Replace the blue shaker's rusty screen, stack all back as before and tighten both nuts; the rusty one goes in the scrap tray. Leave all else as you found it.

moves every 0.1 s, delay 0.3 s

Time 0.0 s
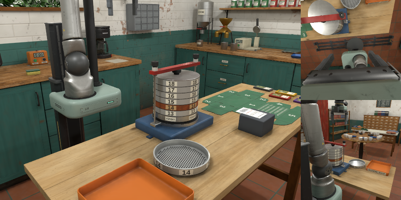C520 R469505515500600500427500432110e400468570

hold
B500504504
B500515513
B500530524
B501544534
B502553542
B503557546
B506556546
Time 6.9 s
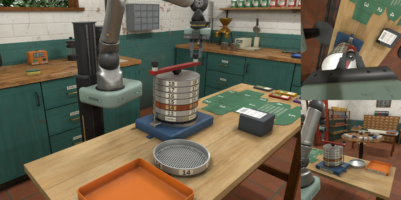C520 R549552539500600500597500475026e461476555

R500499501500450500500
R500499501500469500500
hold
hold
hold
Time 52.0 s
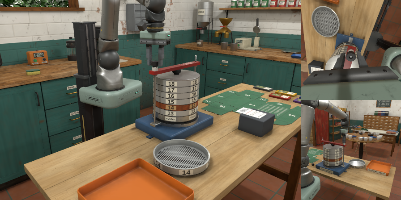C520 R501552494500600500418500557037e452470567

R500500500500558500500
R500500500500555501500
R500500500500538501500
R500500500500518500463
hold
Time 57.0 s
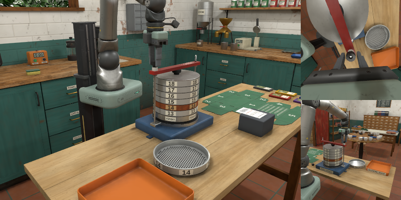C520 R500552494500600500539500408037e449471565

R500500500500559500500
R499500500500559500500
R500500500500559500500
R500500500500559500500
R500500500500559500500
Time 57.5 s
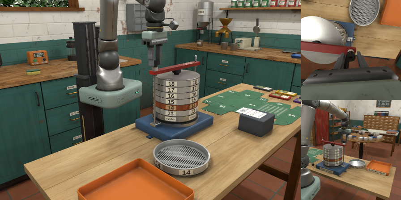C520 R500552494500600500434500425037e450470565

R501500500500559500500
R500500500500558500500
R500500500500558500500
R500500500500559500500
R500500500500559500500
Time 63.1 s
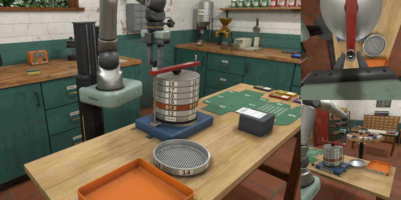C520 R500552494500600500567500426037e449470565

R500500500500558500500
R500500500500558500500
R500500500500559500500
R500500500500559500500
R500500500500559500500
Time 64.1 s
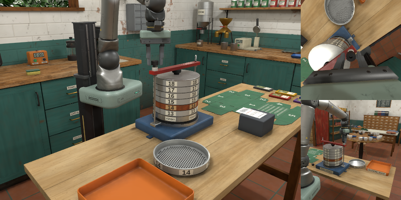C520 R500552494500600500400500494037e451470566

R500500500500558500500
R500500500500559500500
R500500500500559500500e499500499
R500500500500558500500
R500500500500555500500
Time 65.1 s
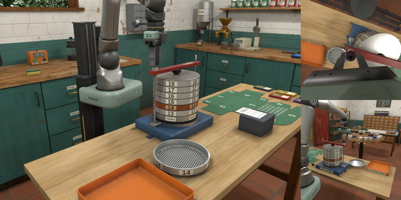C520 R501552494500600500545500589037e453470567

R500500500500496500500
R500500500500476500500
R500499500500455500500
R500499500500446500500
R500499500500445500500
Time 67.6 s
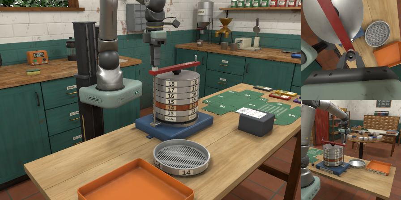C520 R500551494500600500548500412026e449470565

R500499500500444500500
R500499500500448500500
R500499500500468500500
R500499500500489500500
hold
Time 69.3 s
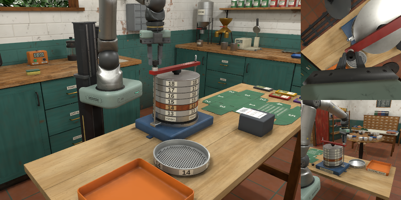C520 R500551494500600500597500526026e448470564

R500500500500557500500
R500500501500558500500
R500500501500559500500
R500500500500559500500
R500500500500559500500
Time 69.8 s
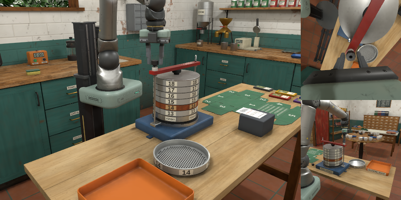C520 R500551494500600500593500462037e448470565

R500500500500559500500
R500500500500559500500
R500500500501559500500
R500500500501558500500
R500500500500558500500e499500499
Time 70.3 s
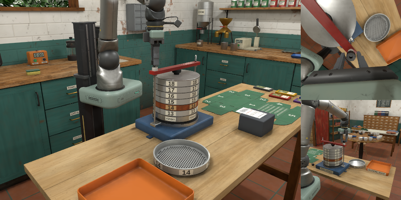C520 R500551494500600500506499400037e450470566

R500500500500559500500
R499500500500559500500
R501500500500558500500
R501500500500559500500
R500500500500559500500
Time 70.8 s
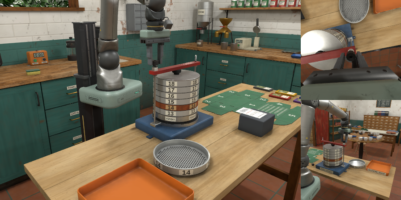C520 R500551494500600500413500451037e450470566

R500500500500559500500
R500500500500559500500
R499500500500558500500
R499500500500558500500
R500500500500559500500
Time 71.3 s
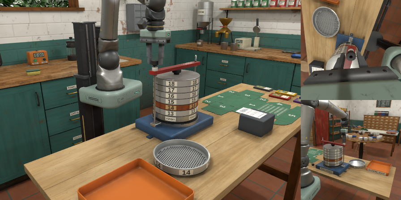C520 R500551494500600500418500557037e451470567

R501500500500559500500
R500500500500555500500
R500500500500537500500
R500500500500518500463
hold
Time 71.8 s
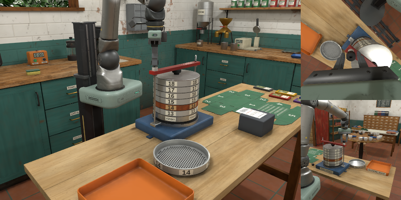C520 R500551494500600500516500599037e453470568

R500500500500501500500
hold
R500500500500496500500
R500500500500476500500
R500499500500455500500
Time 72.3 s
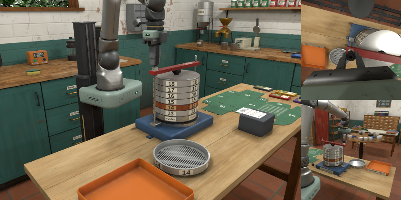C520 R500551494500600500550500587026e453470568

R500499500500447500500
R500499500500445500500
R500499500500445500500
R500499500500445500500
R500499500500444500500
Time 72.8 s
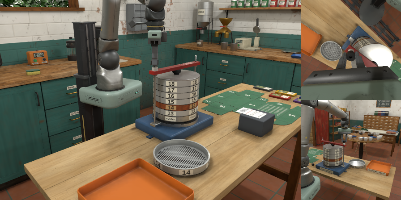C520 R500551494500600500496500600026e453470568

R500499500500444500500
R500498500500445500500e495500497
R500498500500445500500
R500498500500444500500
R500498500500444500500
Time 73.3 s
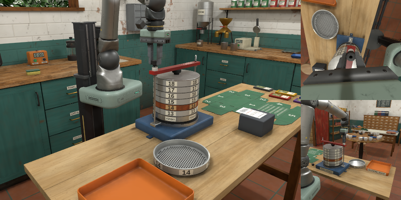C520 R500551494500600500411500546026e452470567

R500498500500445500500
R500498500500445500500
R500497500500444500500
R500497500500444500500
R500497500500445500500
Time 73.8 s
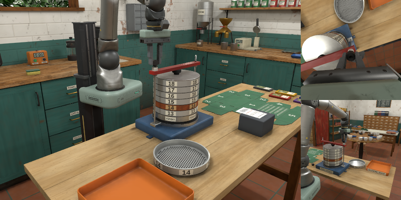C520 R500551494500600500416500445026e450470566

R500497500500445500500
R500497500500445500500
R500497500500444500500
R500496500500444500500
R500496500500445500500
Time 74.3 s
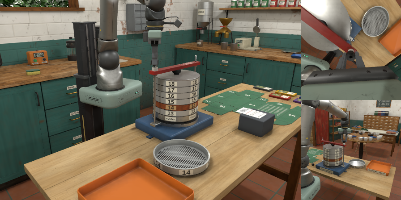C520 R500551494500600500507500400026e449470566

R500500500500445500500
R500501500500445500500
R500500500500445500500
R500500500500448500500
R500500500500468500500
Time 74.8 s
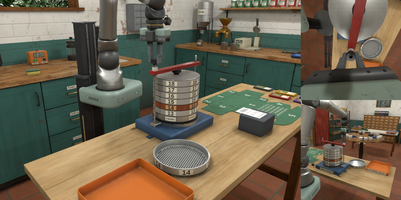C520 R500550494500600500590500457026e448470565

R500500500500489500500
R500500500
hold
hold
hold
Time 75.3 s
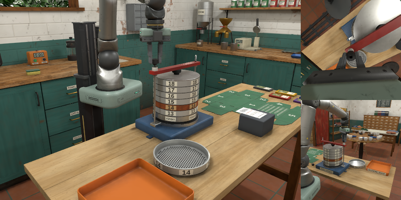C520 R500550494500600500597500526026e448470565

hold
R500501500
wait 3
R500493500
R500485500
R499475499500501500500
R498472496500504500500
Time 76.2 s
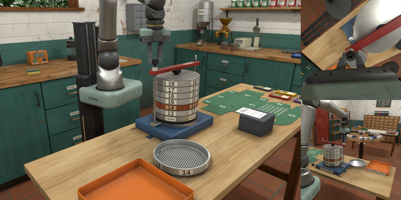C520 R500550494500600500597500526026e448470565

R493481487500514500500
R489497477501524500500e498504483
R484514468501532500500e498507475
R481528462500538500500
R480538461499540500500
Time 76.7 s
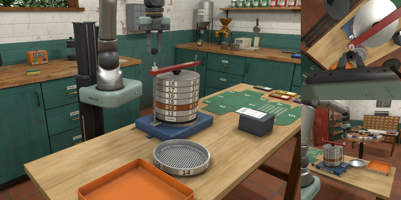C520 R499539491500600499599500516026e447470565

R480543461499540501500
R481546462500539501500
R482549464500537500500
R483552467499535500500
R484553469499533500500
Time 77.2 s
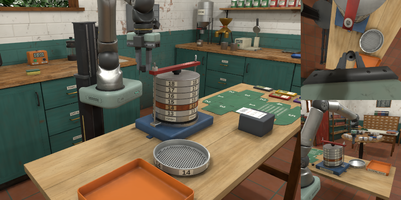C520 R489555472500600500586500448026e448476549

R485554470499531500500
R486555473499528500500
R488557477500525500500
R490559479500521500500
R492560484499516500500
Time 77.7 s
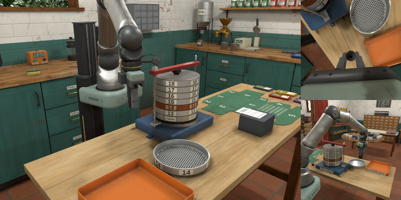C520 R479583453500600500536500407026e451487530

R495558489499512500500
R497548494
R499538498500502500500
R500524500
R500514500
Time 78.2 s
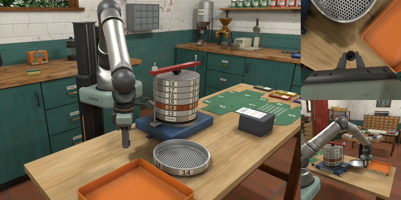C520 R474616443500600500500500400026e455504514

R500506500
hold
hold
R500501500500500500520
hold
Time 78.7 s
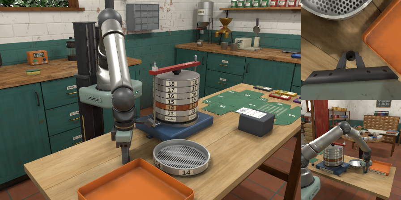C520 R474628442500600500498500400026e456511509

hold
hold
R500495500
R500488500
R500474500
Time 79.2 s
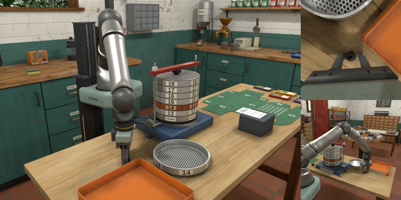C520 R474628442500600500498500400046e456511509

R500458501
R500444500
R500437500
R501433502500501500500
R503432506500503500500
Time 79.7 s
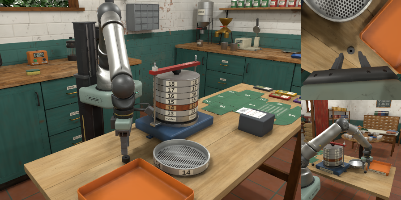C520 R474614443500600500498500400046e455505513

R507434512500505500496
R510436518500508500500
R513439525501511500500
R515443531501514500500
R519448537501516500500
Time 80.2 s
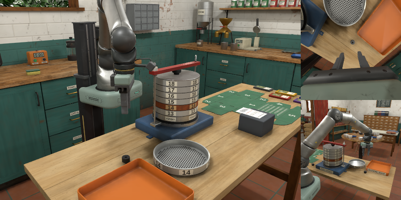C520 R476577446500600499492499400042e453490527

R522453543500518501500
R524460547500521501500
R526466552500523500500
R527475553501523500500
R527485551501523500500
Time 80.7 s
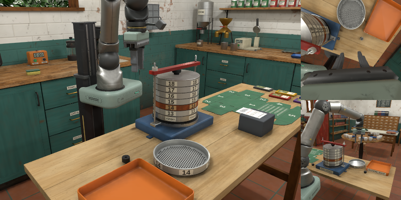C520 R486548466500600499462499407042e453477548

R522498541501519500500
R513511527501512500500
R507525513500506500500
R503536504
R501535501
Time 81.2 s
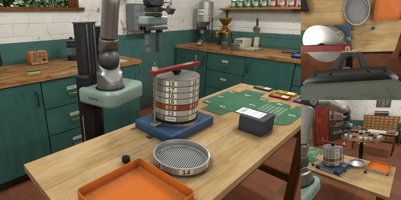C520 R499539492500600500430500429042e452470567

R499526499
R499514500
R500506500
hold
hold
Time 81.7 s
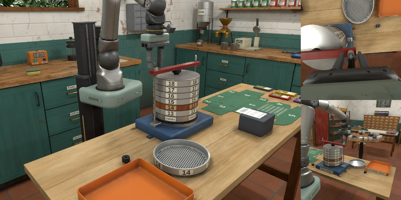C520 R500555494500600500427499431042e453470567

hold
R500500500500500500460
R500500500500500500460
R500500500500500500470
hold
R500496500
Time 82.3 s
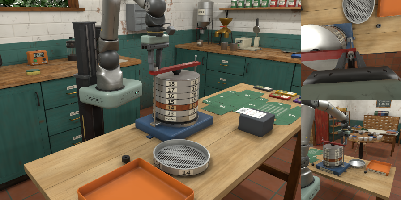C520 R500556494500600500427500431021e453471566

R500489500
R500480500
R500473500
R499470498500501500500
R497473496500503500500
R491483489501508500500
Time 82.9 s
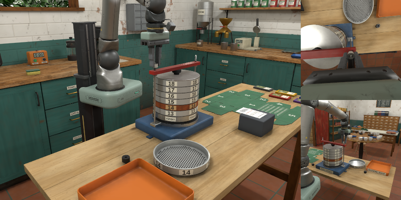C520 R500551494500600500427500431020e452470567

R482497478501517500500
R473510466500525500500
R466518457500532500500
R463525454499535500500
R463531454499534500500
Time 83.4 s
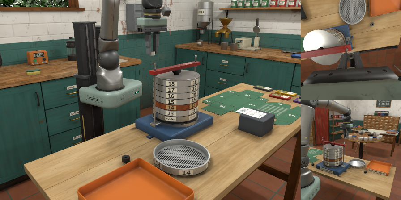C520 R496541489500600500418500442020e452470566

R465535456499533500500
R467540458500531500500
R470545462500529500500
R472549465499527500500
R476553469499523500500e501523464
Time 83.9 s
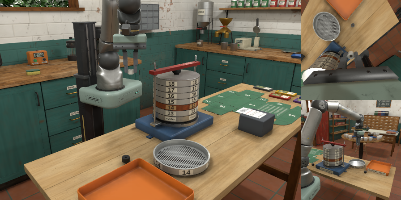C520 R477555465500600500400500502020e455476550

R479558474499519500500e500526465
R483561479499515500500e502527467
R489563485499512500500e503528469
R492564490500508500500
R496565495500504500500
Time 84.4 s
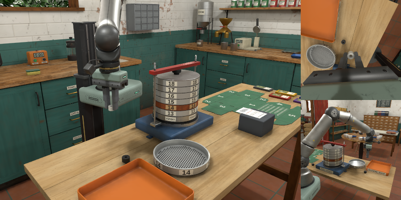C520 R462583446500600501412500548020e456489529

R499559498
R501548500
R500533501
R500520501
R500510500
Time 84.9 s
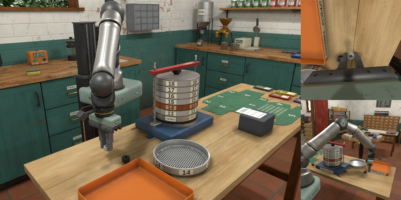C520 R458618441500600501420500559020e458506514

R501504500
hold
R500500500
hold
R500500500500500500521
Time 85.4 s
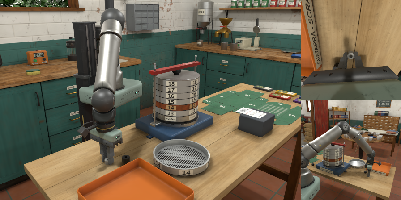C520 R458629441500600500419500559020e458511510

hold
hold
hold
R500496500500500500508
R500489500
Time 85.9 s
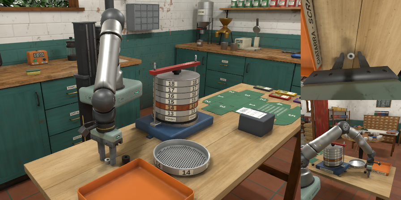C520 R458629441500600500419500559041e458511510

R500477500
R500462500
R501449501
R503441504
R507438509500501500500
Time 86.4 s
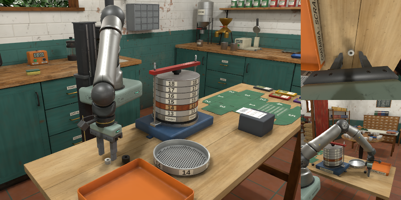C520 R458621441500600500419500559049e458508512

R512438514
R518441519500501500500
R522445524501502500500
R525449529501502501500
R528452532500502501500
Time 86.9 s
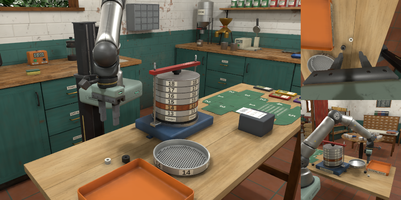C520 R462588446500600499420501560049e458492526

R531455535500503500500
R532458536501503500500
R534462538501503500500
R536464540500503500500
R536466541500503500500
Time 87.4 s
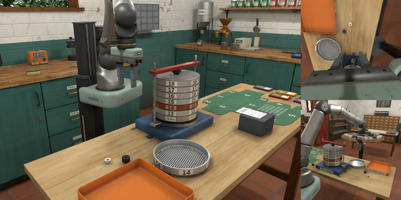C520 R477561463500600499423500564049e459479547

R537469542501503500500
R538471543501503500500
R539472544500503500500
R539475545500503500500
R540478545501503500500
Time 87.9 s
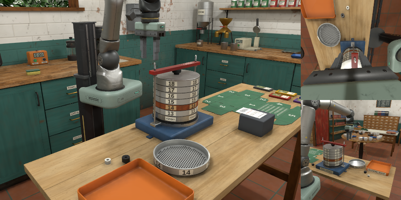C520 R497542486500600500427500568049e457472564

R538481542501503500500
R534486538500503499500
R525493529
R514500516
R507504506
